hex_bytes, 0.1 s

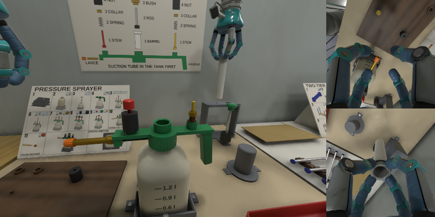R 210 -56 431, 0 100 0, 13 0 99, 25, tips 0 -19 122, 18 0 123, 0 19 123, -19 0 122. L -239 6 154, 0 100 0, -98 0 19, 44, tips 0 29 123, 28 0 123, 0 -28 123, -28 0 123. Base. Head -23 17. Camera 320, 0 30 95, 100 0 0

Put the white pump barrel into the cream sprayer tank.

8F07017DA7F77FA6C1EC5800800800800800800800800800800800800800800800800800800A70800800800800800800800800800800800800800800800800800
